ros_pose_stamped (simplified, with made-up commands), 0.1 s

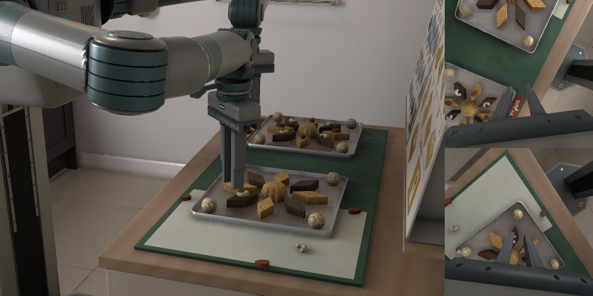R 508 -87 64, 0 1 -100, -71 70 0, 26. L 448 210 94, 0 0 -100, -84 -54 0, 34. Base. Camera 815 -1118 518, -29 90 -34, 95 31 0
right_pose: {position: {x: 0.5079, y: -0.0869, z: 0.0645}, orientation: {x: -0.386, y: 0.923, z: 0.002, w: 0.002}}
right_gripper: {position: 0.0262}
left_pose: {position: {x: 0.4476, y: 0.2099, z: 0.0943}, orientation: {x: -0.877, y: 0.480, z: 0.000, w: 0.001}}
left_gripper: {position: 0.0342}
base: {forward: 0.0000, left: 0.0000, turn_left: 0.000}

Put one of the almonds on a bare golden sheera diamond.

right_pose: {position: {x: 0.4512, y: -0.0917, z: 0.0629}, orientation: {x: -0.404, y: 0.915, z: 0.002, w: 0.002}}
left_pose: {position: {x: 0.4475, y: 0.2097, z: 0.0944}, orientation: {x: -0.877, y: 0.480, z: 0.000, w: 0.001}}
